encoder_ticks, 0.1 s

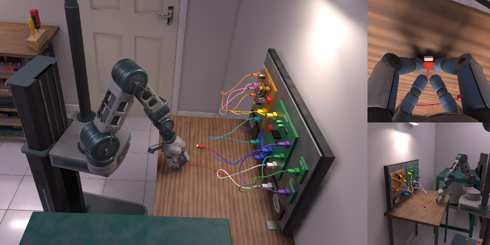R joints 59 -105 20 137 7 4 -27, 417 85 29, 31 15 -94, 28 93 24, 21, tips 0 -25 157, 24 0 158, 0 16 155, -16 0 155. Torso joints 580. Base. Camera 528 -918 1068, -9 78 -62, 98 18 9
2716,853,2281,3607,2124,2090,1743,21,0,-25,157,24,0,158,0,16,155,-16,0,155,580,0,0,2048

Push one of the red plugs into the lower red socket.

2716,852,2283,3607,2124,2089,1745,19,0,-20,156,17,0,156,0,18,156,-18,0,156,580,0,0,2048
